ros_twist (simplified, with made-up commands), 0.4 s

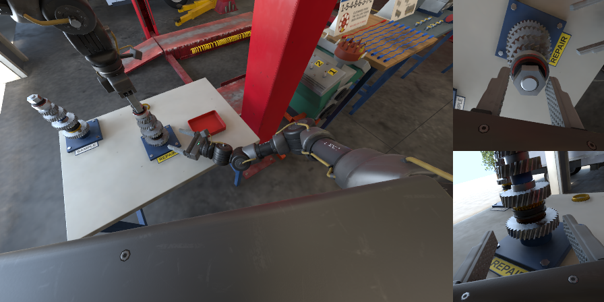R 514 133 82, 50 86 2, 86 -50 0, 80. L 570 230 239, 0 0 -100, -88 -48 0, 44. Base. Camera 116 -11 612, 49 -9 -86, -17 -98 0

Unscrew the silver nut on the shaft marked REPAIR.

right_twist: {linear: {x: 0.000, y: 0.000, z: 0.000}, angular: {x: 0.00, y: 0.00, z: 0.00}}
right_gripper: {position: 0.080}
left_twist: {linear: {x: -0.001, y: 0.001, z: -0.001}, angular: {x: 0.01, y: 0.00, z: -2.02}}
left_gripper: {position: 0.044}
cmd_vel: {linear: {x: 0.000, y: 0.000}, angular: {z: 0.000}}
